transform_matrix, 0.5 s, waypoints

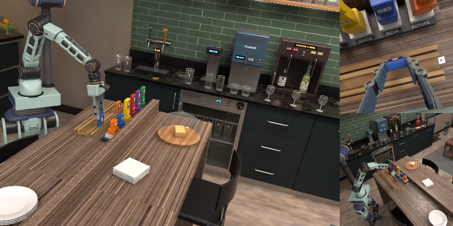R 484 263 87, 14 11 -98, 63 -78 1, 49. Base. Camera 2030 -442 842, -73 57 -39, 57 81 12
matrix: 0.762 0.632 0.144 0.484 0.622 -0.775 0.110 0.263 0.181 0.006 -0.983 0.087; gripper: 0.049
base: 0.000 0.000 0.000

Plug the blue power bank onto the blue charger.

matrix: 0.765 0.630 0.136 0.490 0.619 -0.777 0.117 0.271 0.179 -0.005 -0.984 0.127; gripper: 0.040
